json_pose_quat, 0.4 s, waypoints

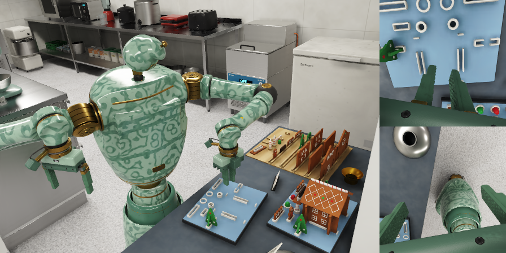R 361 -361 322, 0 0 -100, -76 -65 0, 110. L 440 154 142, 0 -1 -100, -10 100 -1, 21. Base. Camera 1183 -416 871, -77 44 -47, 53 84 -9
{"right": {"position": [0.361, -0.361, 0.322], "rotation": [0.000, 0.908, -0.418, 0.000], "gripper": 0.110}, "left": {"position": [0.440, 0.154, 0.142], "rotation": [0.001, 0.049, -0.999, 0.005], "gripper": 0.021}, "base": [0.000, 0.000, 0.000]}

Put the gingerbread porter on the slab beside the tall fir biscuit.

{"right": {"position": [0.360, -0.361, 0.322], "rotation": [0.001, 0.908, -0.418, 0.001]}, "left": {"position": [0.403, 0.268, 0.134], "rotation": [0.002, -0.181, -0.984, 0.000], "gripper": 0.025}}
